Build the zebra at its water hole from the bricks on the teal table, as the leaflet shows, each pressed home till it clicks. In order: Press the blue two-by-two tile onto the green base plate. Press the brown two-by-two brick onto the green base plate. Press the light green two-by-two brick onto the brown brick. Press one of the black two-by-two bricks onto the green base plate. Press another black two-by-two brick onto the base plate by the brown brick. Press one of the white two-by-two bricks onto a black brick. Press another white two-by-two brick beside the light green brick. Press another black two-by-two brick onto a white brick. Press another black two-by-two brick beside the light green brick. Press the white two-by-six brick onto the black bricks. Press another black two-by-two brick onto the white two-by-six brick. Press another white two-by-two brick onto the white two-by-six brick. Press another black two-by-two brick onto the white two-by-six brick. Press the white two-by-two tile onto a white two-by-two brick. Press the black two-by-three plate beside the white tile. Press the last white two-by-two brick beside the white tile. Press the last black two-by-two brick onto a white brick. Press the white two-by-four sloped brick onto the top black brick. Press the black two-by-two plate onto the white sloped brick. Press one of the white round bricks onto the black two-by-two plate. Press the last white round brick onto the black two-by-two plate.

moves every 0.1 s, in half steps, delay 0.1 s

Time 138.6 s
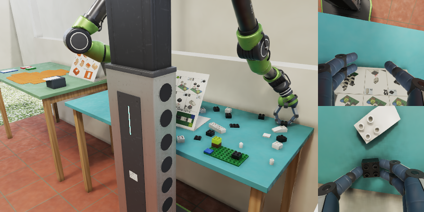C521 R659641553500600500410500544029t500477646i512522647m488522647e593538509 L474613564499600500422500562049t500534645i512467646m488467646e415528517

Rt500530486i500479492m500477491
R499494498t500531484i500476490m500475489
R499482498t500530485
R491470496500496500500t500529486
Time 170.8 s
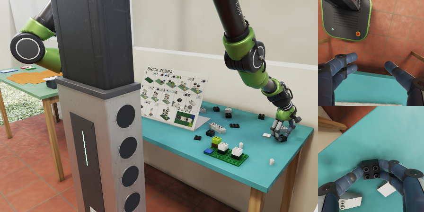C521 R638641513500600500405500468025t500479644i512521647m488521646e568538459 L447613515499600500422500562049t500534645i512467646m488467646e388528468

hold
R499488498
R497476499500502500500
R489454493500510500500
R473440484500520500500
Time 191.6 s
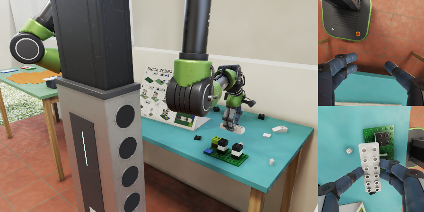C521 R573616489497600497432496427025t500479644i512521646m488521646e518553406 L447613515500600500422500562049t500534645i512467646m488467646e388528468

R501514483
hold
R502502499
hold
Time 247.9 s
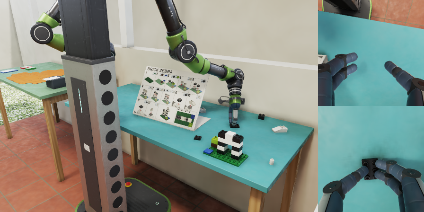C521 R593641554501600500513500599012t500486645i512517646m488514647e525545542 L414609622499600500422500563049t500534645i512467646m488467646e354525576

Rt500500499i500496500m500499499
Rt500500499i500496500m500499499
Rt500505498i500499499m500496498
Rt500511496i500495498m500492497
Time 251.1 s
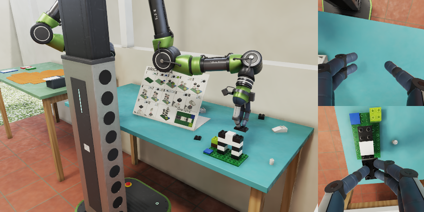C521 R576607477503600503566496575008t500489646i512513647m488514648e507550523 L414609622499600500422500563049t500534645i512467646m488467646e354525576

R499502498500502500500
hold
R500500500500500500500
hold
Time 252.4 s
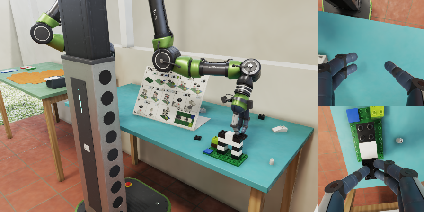C521 R576614476504600502568496573008t500489646i512513647m488514648e507550523 L414609622499600500422500563049t500534645i512467646m488467646e354525576

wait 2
R498506501
R498510501
R498512501
R498516501
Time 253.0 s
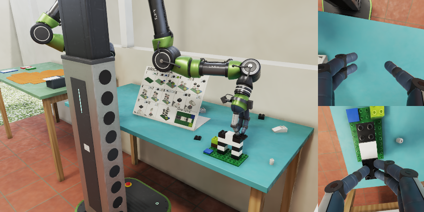C521 R576614476504600501568496573008t500489646i512514647m488514648e507550523 L413609622500600500422500563049t500534645i512467646m488467646e354525576

R500518500
R500516500
R500516500
hold
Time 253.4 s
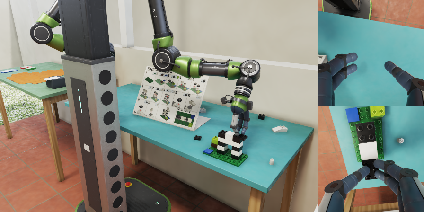C521 R575615476504600501568496573008t500489646i512514647m488514648e507550523 L413609622500600500422500563049t500534645i512467646m488467646e354525576

R500510500
R500504500
R500502500
hold
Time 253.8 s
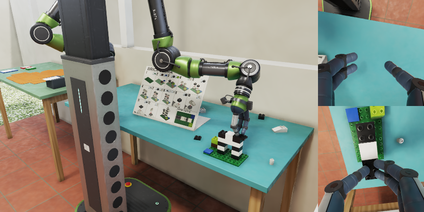C521 R575615476505600501568496573008t500489646i512514647m488514648e507550523 L413609622500600500422500563049t500534645i512467646m488467646e354525576

hold
R498502501
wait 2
Rt500513494i500491496m500488495
R500500500t500499498i500502499m500500498
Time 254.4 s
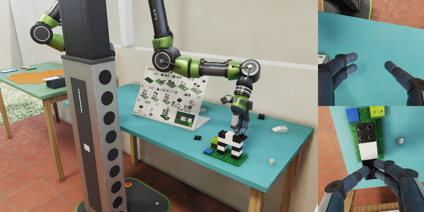C521 R575615476504600501568496573008t500489646i512514647m488514648e507550523 L413609622499600500422500563049t500534645i512467646m488467646e354525576

Rt500483500i500515500m500514499
R500496500t500477500i500519500m500519499
R498486501t500479501i500517501m500518500
R498474501t500489500i500509500
R498462501t500497500m500504500
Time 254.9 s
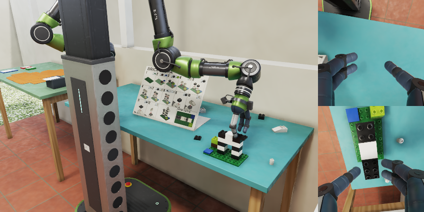C521 R576615476504600502568496573043t500469645i512529647m488529647e507550523 L414609622499600500422500563049t500534645i512467646m488467646e354525576

R499456506
R500464531500496500500
R504478562500492500500
R512500594498486501500
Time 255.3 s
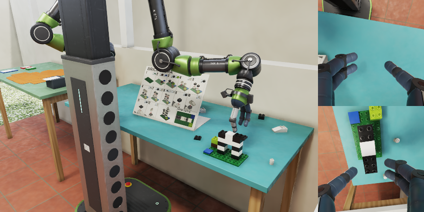C521 R575609477504600502568496573050t500466645i512533647m488533647e506551524 L414609622499600500422500563049t500534645i512467646m488467646e354525576

R523518615498482501500
R532528624501480502500
R538532627501478502500
R541530625501476502500
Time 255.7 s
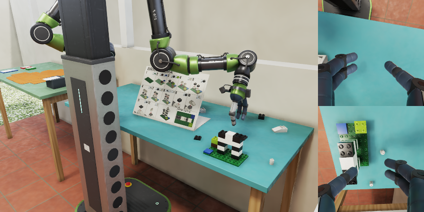C521 R579610495503600501561497579050t500466645i512533647m488533647e504551527 L413609622499600500422500563049t500534645i512467646m488467646e354525576

R543528627500472500500
R543526627502472499500
R538524627503472501500
R535522630503470501500
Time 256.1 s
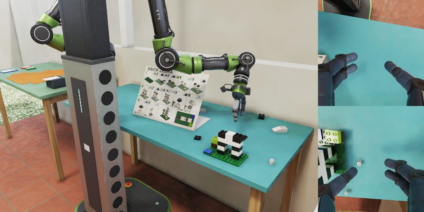C521 R586615517502600500548498588050t500466645i512533647m488533647e507550529 L414609622499600500422500563049t500534645i512467646m488467646e354525576

R529518631501470502500
R521516634500470500500
R514514633500470500500
R503510635502468499500
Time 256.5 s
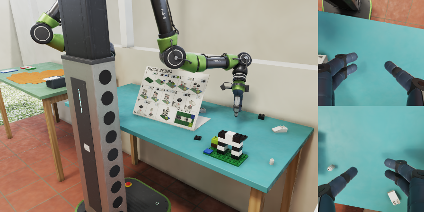C521 R591618539501600501532499595050t500466645i512533647m488533647e514549534 L414609622499600500422500563049t500534645i512467646m488467646e354525576

R492508633503468501500
R479506632501470502500
R468506629501470502500
R457506627500472500500
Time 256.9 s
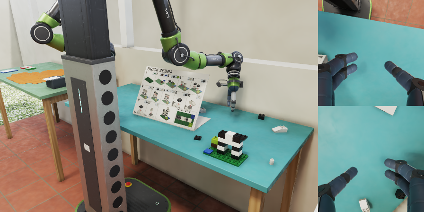C521 R591620562501600501514499599050t500466645i512533647m488533647e518548541 L414609622499600500422500563049t500534645i512467646m488467646e354525576

R445508622500472500500
R435508617500474500500
R427512613501474502500
R417518605501476502500
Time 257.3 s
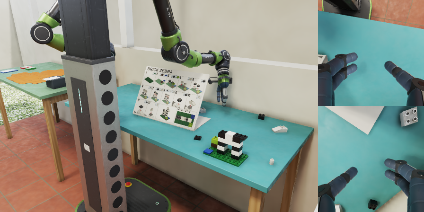C521 R584621581501600500499500600050t500466645i512533647m488533647e517547548 L414609622499600500422500563049t500534645i512467646m488467646e354525576

R413524598501478502500
R416536584500480500500
R427544568501484502500
R447548543501488502500
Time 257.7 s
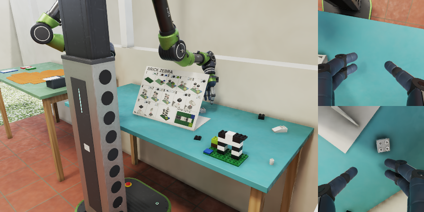C521 R568626601501600499484501599050t500466645i512533647m488533647e514546554 L414609622499600500422500563049t500534645i512467646m488467646e354525576

R469542522503492501500
R486528509
hold
hold
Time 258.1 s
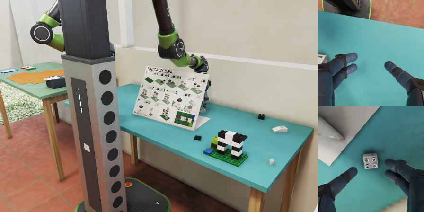C521 R561633607500600500478500598050t500466645i512533647m488533647e513545558 L413609622499600500422500563049t500534645i512467646m488467646e354525576

R501498497500500500500
hold
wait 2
R501514497t500504500i500496500m500496500
R500528496t500505500i500495500m500495500
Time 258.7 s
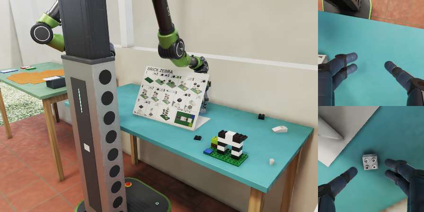C521 R561634607500600500478500598050t500466645i512533647m488533647e513545558 L413609622499600500422500563049t500534645i512467646m488467646e354525576

R500540496t500505500i500495500m500495500
R500540496t500505500i500495500m500495500
R501530497t500505500i500495500m500495500
Rt500505500i500495500m500495500
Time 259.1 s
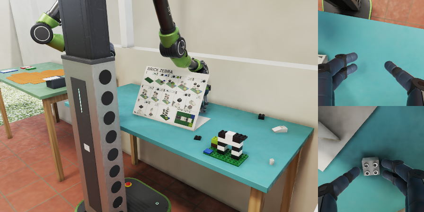C521 R562640607500600500478500598037t500472646i512527647m488527647e515543560 L414609622499600500422500563049t500534645i512467646m488467646e354525576

Rt500505500i500495500m500495500
Rt500505500i500495500m500495500
Rt500501500i500495500m500495500
Rt500506498i500495499m500495499
Rt500519492i500487495m500487495
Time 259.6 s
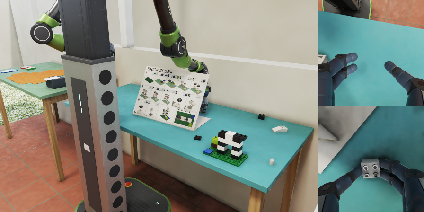C521 R562641607500600500478500598029t500476646i512522647m488522647e516543561 L413609622499600500422500563049t500534645i512467646m488467646e354525576

Rt500530485i500479491m500479491
Rt500531484i500476490m500476490
Ri500475490m500475490
R500492500t500529486
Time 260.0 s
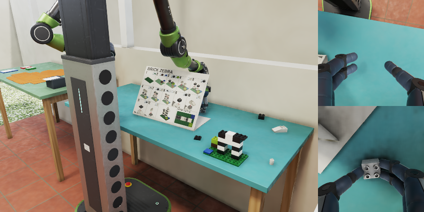C521 R562641607500600500478500598025t500480644i512522646m488522646e516543561 L414609622499600500422500563049t500534645i512467646m488467646e354525576

R500482500
R512474490500502500500
R536470475499506498500
R563468453496510498500
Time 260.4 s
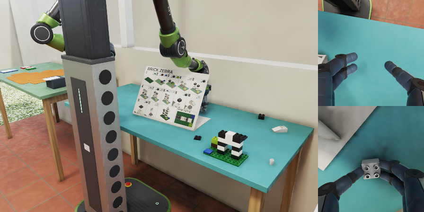C521 R563638606501600500479500598025t500480644i512522646m488522646e515543560 L413609622499600500422500563049t500534645i512467646m488467646e354525576

R583462433496516498500
R591458416496518498500
R589454406497520499500
R580454395500520500500
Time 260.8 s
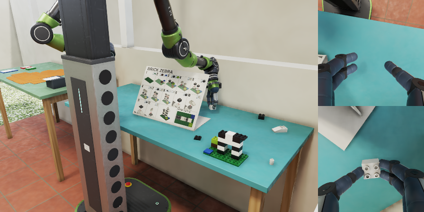C521 R574633597501600498486502599025t500480644i512522646m488522646e518544556 L414609622500600500422500563049t500534645i512467646m488467646e354525576

R570454387500522500500
R558456378503522501500
R546458374504522502500
R531460369507522503500t500528487i500474489m500474489
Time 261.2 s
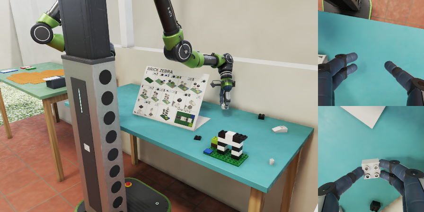C521 R589624576500600499500501600025t500480644i512522646m488522646e520546548 L414609622499600500422500563049t500534645i512467646m488467646e354525576

R519462365507522503500
R505464362508524502500
R493466362508524502500
R482468363507524500500
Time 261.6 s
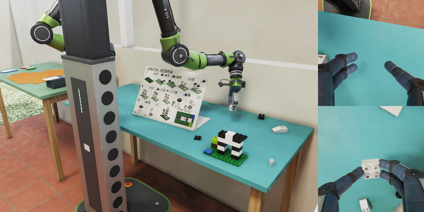C521 R592618553499600505514496599025t500480644i512522646m488522646e516548538 L414609622499600500422500563049t500534645i512467646m488467646e354525576

R474472365507526500500
R463474367506526498500
R457478369503528498500
R449480371501530497500
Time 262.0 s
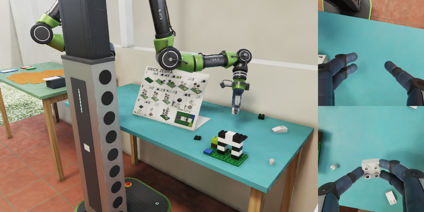C521 R587613530500600510528491595025t500480644i512522646m488522646e508550531 L414609622499600500422500563049t500534645i512467646m488467646e354525576

R443482373499532498500
R438484376497534499500
R432486377494536502500
R429488384491536501500
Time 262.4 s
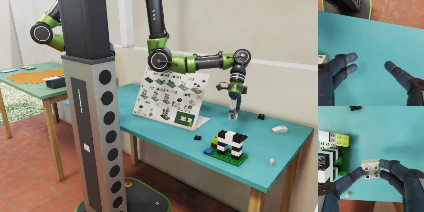C521 R578610508503599510546490588025t500480644i512522646m488522646e500551528 L414609622499600500422500563049t500534645i512467646m488467646e354525576

R428488394491534501500
R437492415492530503500
R450494437492522503500
R468498461494514502500
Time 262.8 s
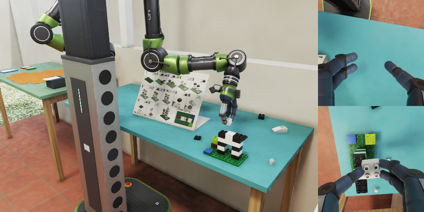C521 R566608490504600506562493578025t500480644i512522646m488522646e494551529 L413609622500600500422500563049t500534645i512467646m488467646e354525576

R485498481
R496498493498504501500
hold
R500500500
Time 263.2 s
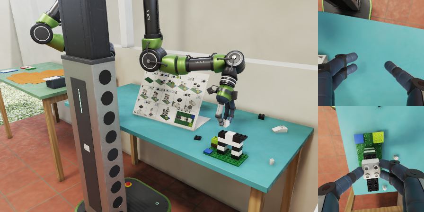C521 R563608487503600503566495575025t500480644i512522646m488522646e493551529 L413609622499600500422500563049t500534645i512467646m488467646e354525576

hold
R500502500t500527488
R498516501499500498500
R498530501501500497500
R498536501
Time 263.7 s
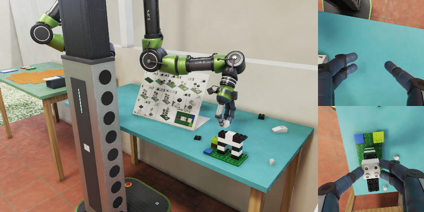C521 R563609487503600503566495575025t500479644i512521646m488521646e493551529 L413609622499600500422500563049t500534645i512467646m488467646e354525576

R498532501
R500524500
R500518500
R500514500
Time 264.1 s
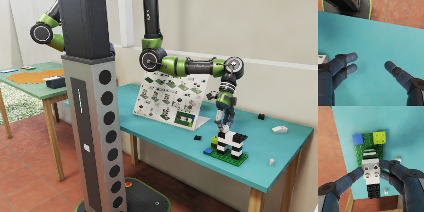C521 R563614487504600504566494575025t500479644i512521646m488521646e493551529 L413609622499600500422500563049t500534645i512467646m488467646e354525576

R500512500
R498516501
R500518500
R500520500
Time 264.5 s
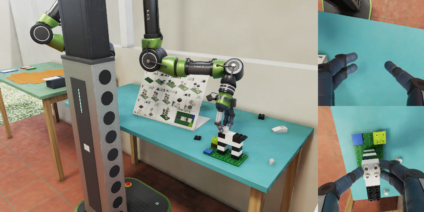C521 R563616487504600504566494575025t500479644i512521646m488521646e493551529 L413609622500600500422500563049t500534645i512467646m488467646e354525576

R500520500
Rt500529485i500476490m500476490
hold
R500510500
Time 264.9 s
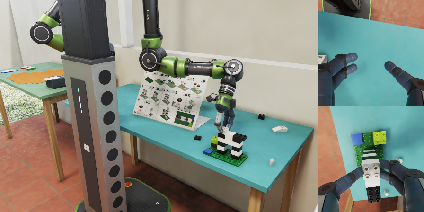C521 R563617487505600503566494575025t500480644i512521646m488521646e493551529 L413609622500600500422500563049t500534645i512467646m488467646e354525576

R501502502
R501500502
hold
hold
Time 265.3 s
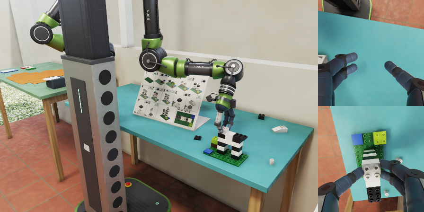C521 R563616487505600504566494575025t500480643i512522646m488522646e493551529 L413609622500600500422500563049t500534645i512467646m488467646e354525576

hold
Rt500515494i500487496m500487496 L502490503
R500500500t500500499i500499500m500499500 L507478507
Rt500499500i500501500m500501500 L523462521
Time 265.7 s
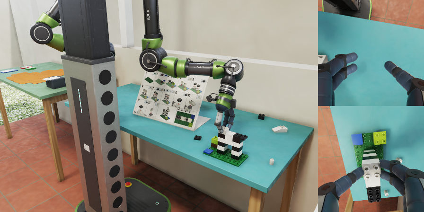C521 R563616487505600504566494575025t500480643i512522646m488522646e493551529 L413609622500600500422500563049t500534645i512467646m488467646e354525576

R500498500t500498500i500503500m500503500 L537450536500502500500
R498488501t500497500i500503500m500504500 L550440553
R498476501t500491501i500508500m500509500 L558434565
R500462500t500490501i500508500 L559440567502502499500
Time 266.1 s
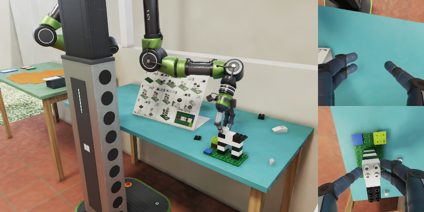C521 R563616487504600504566494575031t500477643i512525646m488525646e493551529 L419601627500600500423500563049t500534645i512467646m488467646e361528571

R502452503500498500500t500492502 L555452565
R515444519500488500500 L544470548
R529440538500476500500 L531486535
R550448561498464501500 L516496518
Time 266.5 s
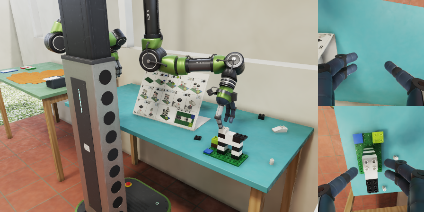C521 R564610487504600504566494575048t500467645i512532646m488532646e492551529 L427593637500600500423500564049t500534645i512467646m488467646e374537573

R565460577498458501500 L507500507
R573472586498454501500
R573480589500454500500 L500500500
R571486585500452500500
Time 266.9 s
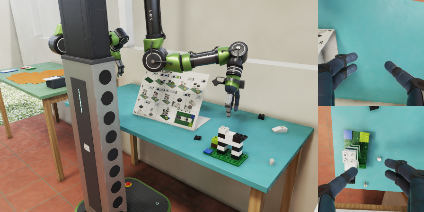C521 R572601497503600503549496587049t500466645i512533646m488533646e496551528 L431591640500600500423500564049t500534645i512467646m488467646e377539575

R570488584500452500500
R569488582500452500500t500499500
R566490581500454500500
R566490581500454500500
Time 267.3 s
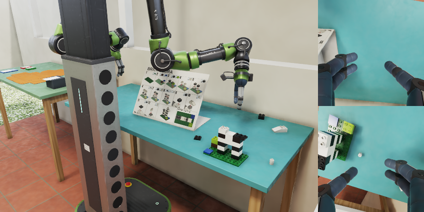C521 R585599512501600503523497597049t500466645i512533646m488533646e503551529 L431591640500600500423500564049t500534645i512467646m488467646e377539575

R566492581500454500500
R568492580499452498500
R569492582499452498500
R569492582499454498500
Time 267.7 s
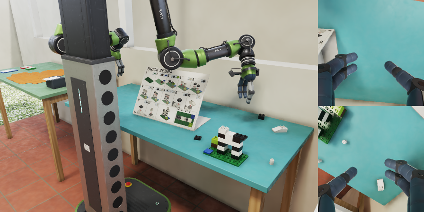C521 R598597528500600502492498600050t500466645i512533646m488533646e511550531 L431592640500600500423500564049t500534645i512467646m488467646e377539575

R568494585499454498500
R571494585499454498500
R573496589499454498500
R572500587499456498500
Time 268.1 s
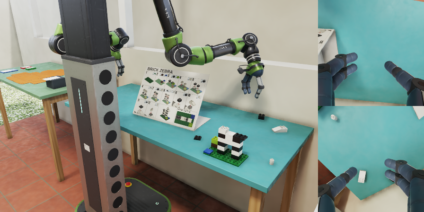C521 R610597542500600501464499593050t500466645i512533646m488533646e521547536 L431592640500600500423500564049t500534645i512467646m488467646e377539575

R566504581499460498500
R549512562499468498500
R532516539502478499500
R515514519502488499500
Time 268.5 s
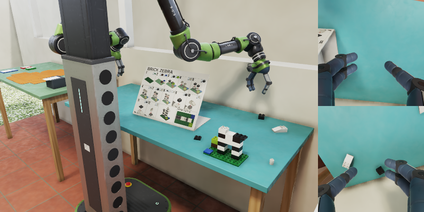C521 R622597556500600500443500582050t500466645i512533646m488533646e531543542 L431592640500600500423500564049t500534645i512467646m488467646e377539575

hold
hold
hold
hold
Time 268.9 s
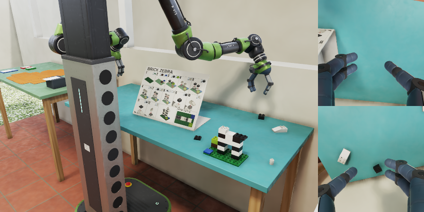C521 R624599559500600500439500579050t500466645i512533646m488533646e532542543 L431592640500600500423500564049t500534645i512467646m488467646e377539575

hold
R497498499
hold
R496496498
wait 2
R497498499
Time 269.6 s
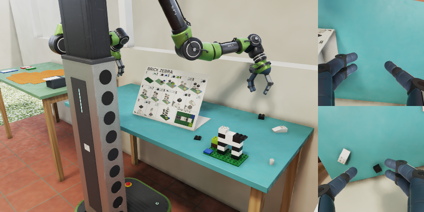C521 R624599559500600500439500579050t500466645i512533646m488533646e532542543 L431592640500600500423500564049t500534645i512467646m488467646e377539575

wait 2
B496500500
B488500500
B481500500
B482500500
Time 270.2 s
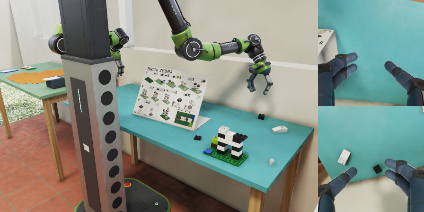C521 R623600558500600500439500579050t500466645i512533646m488533646e530542541 L430592639500600500423500564049t500534645i512467646m488467646e375539574

hold
hold
hold
hold
